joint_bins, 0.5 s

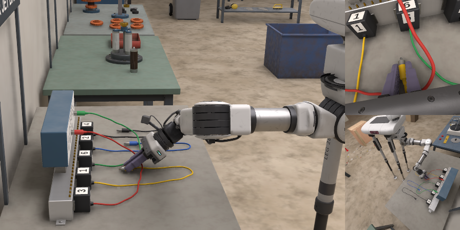R joints 1 96 112 110 143 84 -113, 693 -395 17, 78 -14 -61, -18 -98 0, 13. Torso joints 586. Base. Camera 1155 1042 760, -36 -86 -35, -93 38 3

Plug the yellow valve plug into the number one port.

118 158 94 146 90 141 142 0 126 128 128 128
